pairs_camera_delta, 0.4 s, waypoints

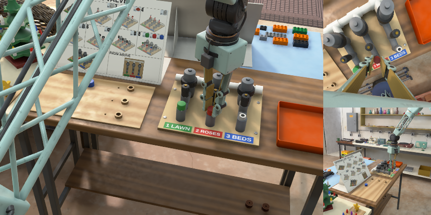R 157 -5 1237, -3 77 64, 67 49 -56, 26. Base. Camera 1662, 3 -77 -63

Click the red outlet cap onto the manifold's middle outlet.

position x=-1 y=+12 z=+8 rotation rx=-0.5 ry=-0.1 rz=+0.0 grip=-8 | base forward=+0 left=+0 turn_left=+0.0
